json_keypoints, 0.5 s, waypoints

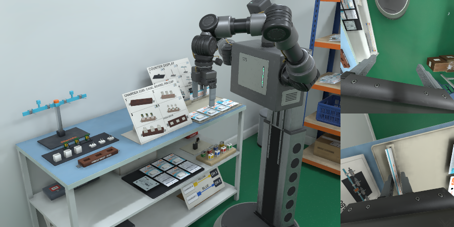R -106 -816 840, 1 -1 -100, -30 95 -1, 20. L 545 204 1232, 0 0 -100, 0 100 0, 110. Base. Camera 1253 1312 1703, -42 -83 -38, -89 46 -2
{"right": {"points": [-107.0, -815.2, 960.5, -99.9, -835.1, 840.7, -112.0, -797.2, 840.3]}, "left": {"points": [545.2, 203.9, 1352.1, 545.1, 268.9, 1232.1, 545.1, 138.9, 1232.1]}, "base": [0.0, 0.0, 0.000]}

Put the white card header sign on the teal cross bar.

{"right": {"points": [-106.4, -815.1, 963.2, -102.3, -825.5, 843.3, -108.4, -806.5, 843.1]}, "left": {"points": [545.2, 204.0, 1352.1, 545.2, 269.0, 1232.1, 545.2, 139.0, 1232.1]}, "base": [-0.1, 0.0, 0.000]}
